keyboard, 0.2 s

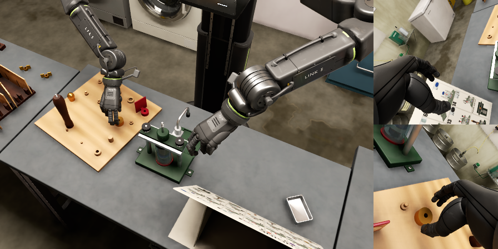R -228 930 713, -1 100 -1, -12 -1 -99, 46, tips 13 10 105, 20 69 106, 5 69 106, -9 34 55, -18 33 50. L 60 664 424, 0 100 0, 92 0 39, 50, tips 12 -8 104, 20 -70 106, 5 -71 105, -8 -34 56, -18 -33 50. Base. Camera 985, 2 81 59, 100 -2 0

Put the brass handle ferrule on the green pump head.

R> f16 L> x1
